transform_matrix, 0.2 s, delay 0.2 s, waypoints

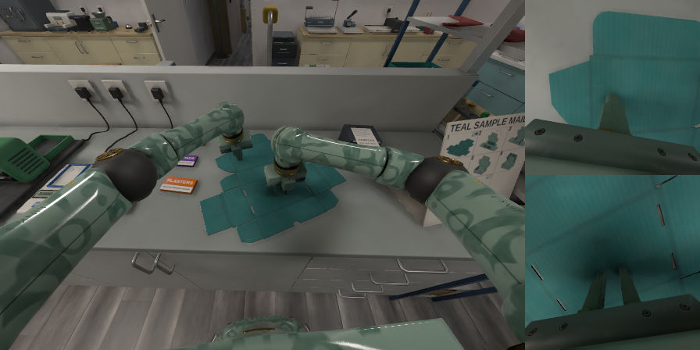R 486 -98 16, 7 0 -100, 14 -99 1, 23. L 663 40 17, 24 -6 -97, 12 -99 9, 0. Base. Head -5 49. Camera 154 -7 483, 66 -5 -75, -8 -100 0
right matrix: 0.988 0.135 0.070 0.486 0.135 -0.991 0.003 -0.098 0.070 0.006 -0.998 0.016; gripper: 0.023
left matrix: 0.963 0.121 0.243 0.663 0.139 -0.988 -0.060 0.040 0.233 0.091 -0.968 0.017; gripper: 0.000
base: 0.000 0.000 0.000
head: -0.083 0.849

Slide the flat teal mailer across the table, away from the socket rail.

right matrix: 0.984 0.165 0.064 0.454 0.165 -0.986 0.003 -0.058 0.064 0.007 -0.998 0.011; gripper: 0.024
left matrix: 0.972 0.107 0.207 0.658 0.119 -0.992 -0.045 0.038 0.201 0.068 -0.977 0.012
head: -0.081 0.849
